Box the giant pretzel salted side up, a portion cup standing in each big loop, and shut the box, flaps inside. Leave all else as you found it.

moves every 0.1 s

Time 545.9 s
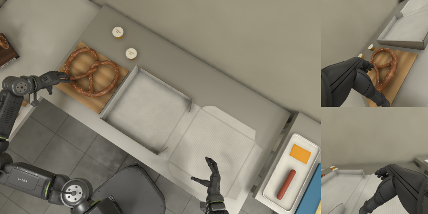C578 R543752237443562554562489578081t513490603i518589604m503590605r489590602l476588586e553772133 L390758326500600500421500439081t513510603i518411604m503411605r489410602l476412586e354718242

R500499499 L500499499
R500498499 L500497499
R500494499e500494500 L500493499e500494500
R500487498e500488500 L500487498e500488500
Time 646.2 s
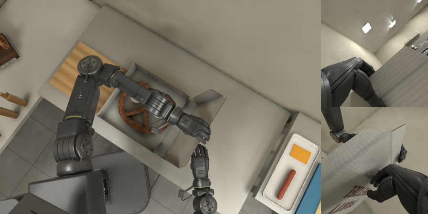C578 R533736256494568573494427568016t513525604i518553606m504553605r489554602l477556592e523709138 L539703262568557454452582532039t505513601i518461603m504462602r491464598l481459589e437716328

hold
hold
hold
hold
hold
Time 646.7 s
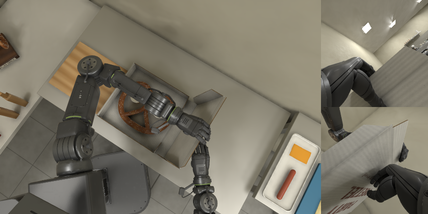C578 R533735259494569573494427568016t513525604i518553606m504553605r489554602l477556592e524709140 L539703262568557454452582532039t505513601i518461603m504462602r491464598l481459589e437716328

hold
hold
R498499498
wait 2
L498499499500499499500
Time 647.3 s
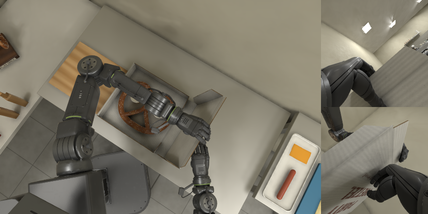C578 R533735258494569573494427568016t513525604i518553606m504553605r489554602l477556592e524709140 L539703262568557454452582532039t505513601i518461603m504462602r491464598l481459589e437716328

hold
hold
R498500501t500502500i500497500m499498500r500497500l500498500 L498502500497500495500
R496501504t500504500i500494500m499495500r500494500l500495500 L497505501493500489500
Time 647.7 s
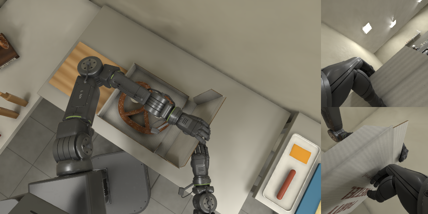C578 R533735259494569573494427568015t513525604i518553606m504553605r489554602l477556592e524710140 L539703263569556454453583531039t505513601i518461603m504462602r491464598l481459589e437717328

R496501504501499500500t500504500m500495500l500495500 L494504503490500484500
Rt500504500m500496500r500496500l500495500 L492502505488499482500
Rt500503499i499496499m500499499 L490501506488499481500
R499499499500500500500t501515495i499491497m500496498 L490502506487499480500
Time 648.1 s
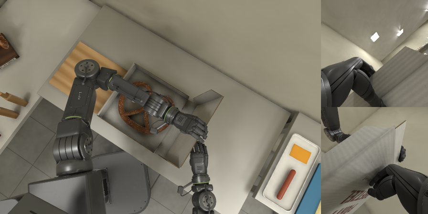C578 R532736260494568573494427568005t513530604i518547606m503548605r489548603l477550592e524711141 L537703264578536449470593520040t505514601i518461603m504462602r491463598l481458590e432721327

Rt500501500i500499500m500499500 L489504506487500479500
Rt501509497i500496498m500497499 L489507506487500479500t500497501
R500500499t500496502i500503501m500501501 L488510506487500479500
L487513507487499479500
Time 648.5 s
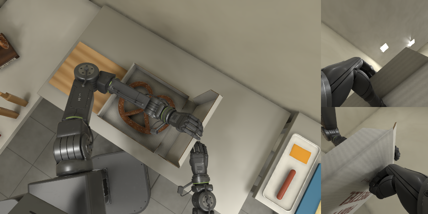C578 R532736260494568573494427568000t513535603i518545605m503545604r489548603l477549592e524710141 L533704266583510445492599506039t505513601i518461603m504462602r491463598l481457590e430725324

Rm500502501 L487516507487499479500
Ri500501500 L487520507487500480500
L488526506488500482500
L489532505490500486500
